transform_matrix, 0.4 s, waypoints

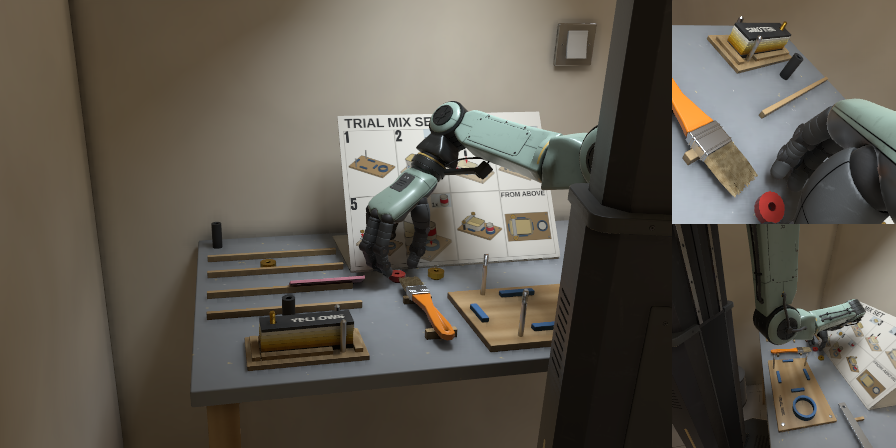R 274 321 37, 0 -1 -100, -60 80 0, 41, tips 19 26 148, 31 86 150, 8 86 150, -13 49 80. Base. Camera -764 297 472, 93 12 -33, 13 -99 1
matrix: -0.800 -0.601 -0.004 0.274 -0.601 0.800 -0.005 0.321 0.006 -0.002 -1.000 0.037; gripper: 0.041; thumb: 0.019 0.026 0.148; index: 0.031 0.086 0.150; middle: 0.008 0.086 0.150; ring: -0.013 0.049 0.080
base: 0.000 0.000 0.000

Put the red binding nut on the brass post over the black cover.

matrix: -0.800 -0.600 -0.001 0.274 -0.600 0.800 -0.003 0.321 0.002 -0.002 -1.000 0.021; thumb: 0.020 0.026 0.148; index: 0.031 0.087 0.149
